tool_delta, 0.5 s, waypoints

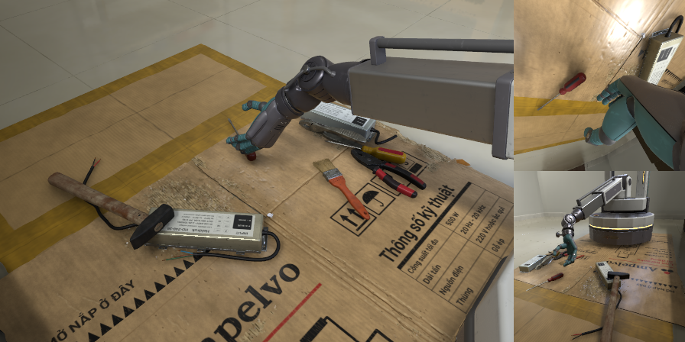R -30 536 723, -67 31 67, -21 80 -57, 59, tips 15 10 122, 21 85 123, 4 85 123, -13 85 119, -28 87 105. Camera 655, 0 68 73, 100 0 0

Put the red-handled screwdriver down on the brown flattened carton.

R516502504501540552499t500500500i500500500m500500499r500500500l500500500
